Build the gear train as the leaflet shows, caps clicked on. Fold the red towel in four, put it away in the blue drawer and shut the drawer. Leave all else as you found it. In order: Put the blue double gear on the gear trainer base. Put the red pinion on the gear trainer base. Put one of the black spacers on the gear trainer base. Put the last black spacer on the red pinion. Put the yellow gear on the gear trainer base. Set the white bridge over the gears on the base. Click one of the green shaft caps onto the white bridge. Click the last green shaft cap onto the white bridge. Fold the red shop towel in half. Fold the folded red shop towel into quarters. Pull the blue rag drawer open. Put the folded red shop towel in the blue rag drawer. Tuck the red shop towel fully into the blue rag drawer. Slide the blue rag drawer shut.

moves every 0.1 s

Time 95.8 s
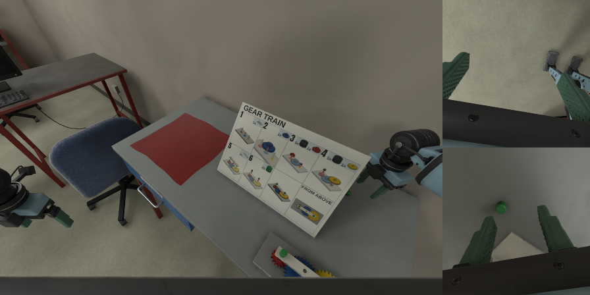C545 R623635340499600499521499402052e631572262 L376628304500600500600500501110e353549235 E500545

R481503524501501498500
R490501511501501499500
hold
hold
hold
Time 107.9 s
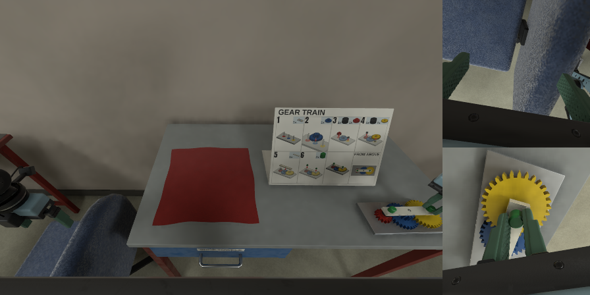C545 R669637321500600500552500415016e638566253 L376628304500600500600500501110e353549235 E500545

R501501500
R501500500
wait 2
R501500500500500500510
R501500500500500500509
hold
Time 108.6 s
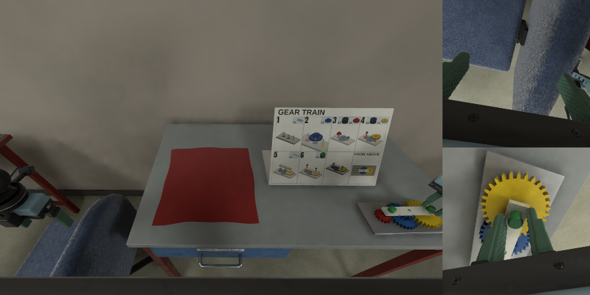C545 R669637321500600500552500415025e638566253 L376628304500600500600500501110e353549235 E500545

hold
R498492500 L503500502500502500500
R495478500 L508500506500505500500
R484470500500494500500 L514499511500508500493
R465474498500484500500 L518498514500512500500
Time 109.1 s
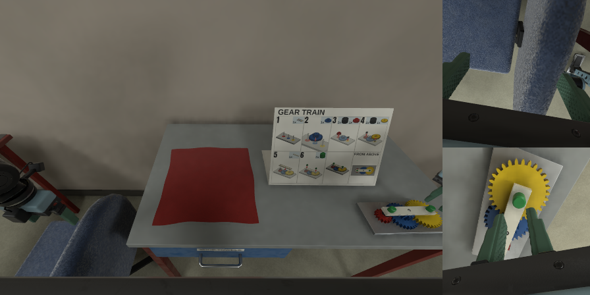C545 R666629321500600500555500417025e640562250 L379627307499600500600501494109e354552237 E500545

R451483497500477500503 L522498517500514500489
R446491497500473500500 L525498520500516500500
R444495497500472501500 L526498521500517500495
R443496497500472501500 L526498521500516500500
R444496498500472501503 L526498520500516500494
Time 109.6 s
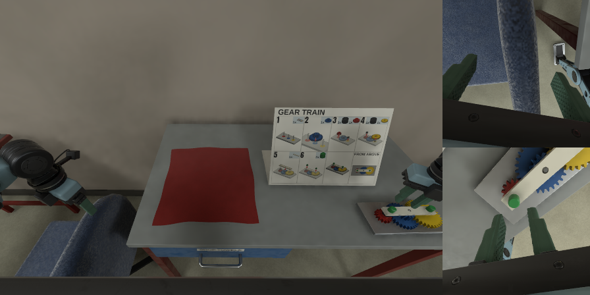C545 R637623319500600500587500452028e642557244 L392626317500600500594501465093e358562248 E500545

R444497499500472501500 L526497521500517500500
R444497501500472500500 L526498521499517500495
R444497503500472500500 L526498520500516500500
R444496506500473501503 L526498520500516499495
R445497509499473501500 L526497520500516499500
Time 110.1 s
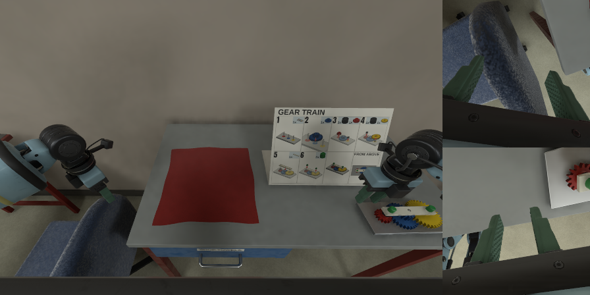C545 R607622320500600500600500502034e639564251 L406625328500600500579500438077e366570262 E500545

R445497512500472500500 L527498521500517500495
R446498515500472500500 L526498521500517500500
R447498518500473500503 L526497520500516500495
R447498521500473500500 L526497520500516500500
R449499523500472500500 L526497521501517500494
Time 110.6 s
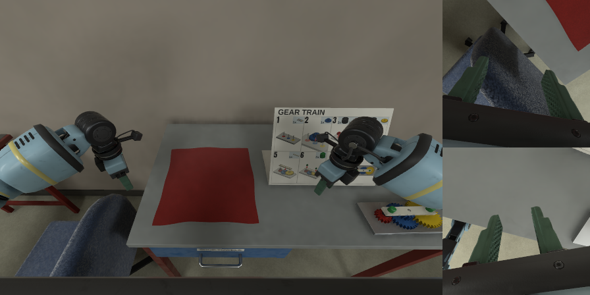C545 R575621330501600500583500556037e625575270 L421623341500600500553500415062e377573276 E500545

R450499525500472500500 L526498521501517500500
R452499528500473501503 L526498520500516500495
R453500530500473501500 L526497520500516500500e522496522
R453500531500472500500 L526497520500516500495e523494521
R453500531501472500500 L525497520500516500500
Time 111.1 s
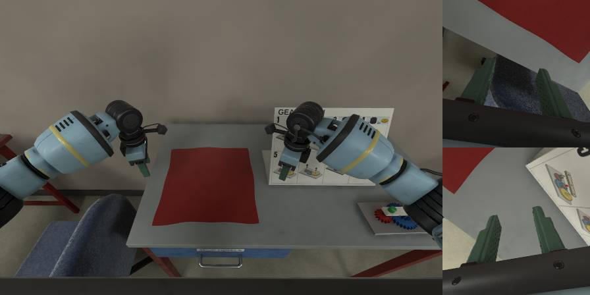C545 R549620346501600499543501590041e604577290 L435621352500600499524500403051e389572288 E500545

R454499532501473501504 L524497520501516499496
R455501531501473501500 L522499517501515499500
R459500528501476500500 L519498515500512500500
R467500522501481500500 L514498511500509500500
R480500514500488500500 L509499507501505500500
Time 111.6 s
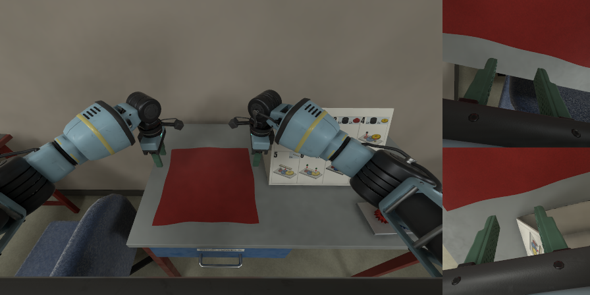C545 R528620360501600499502501600045e580571303 L445620360500600500502500400047e401570296 E500545

R491500506500494500500 L504500503501502500500
L501500500500501500497
R501500500
L500500500
hold
hold
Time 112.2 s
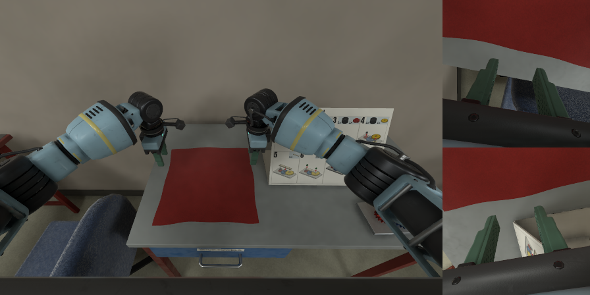C545 R527620361501600499499501600045e577570304 L446620360500600500500500400044e402570297 E500545

hold
hold
R501513500 L500513500
R501528501501500501500 L500527500
R501542502 L500542500500499500500
R502547503 L500547502
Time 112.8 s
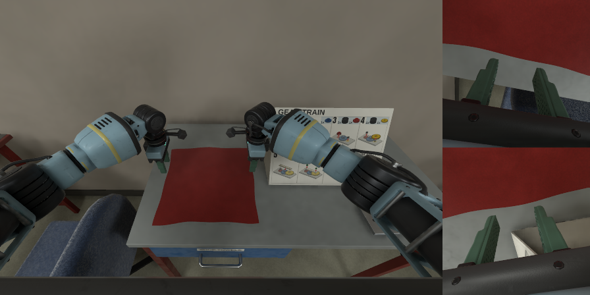C545 R527631362500600500499500600045e576575302 L445631361500600500501500400044e404575296 E500545

R502548502 L500548501
R501542501 L500542500
R500531501 L500531500
R500523500 L499523500501500501500
R501512500 L500512499
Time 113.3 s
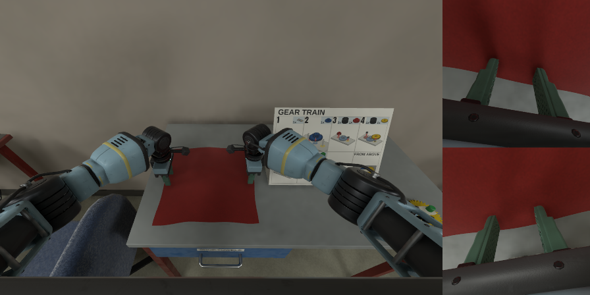C545 R528652362500600500499500600045e570581300 L446651361500600500501500400044e410582294 E500545

hold
L500502500
hold
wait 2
R499501501
R499503501
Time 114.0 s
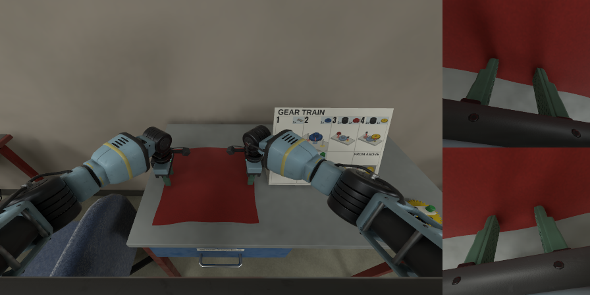C545 R528652362500600500499500600045e570582300 L446651361500600501501501400044e410583294 E500545

R500503501 L500503500
R501503500
R500503500
R500504500 L500502500
R500505500
R500504500500500500490 L500503500499500500490
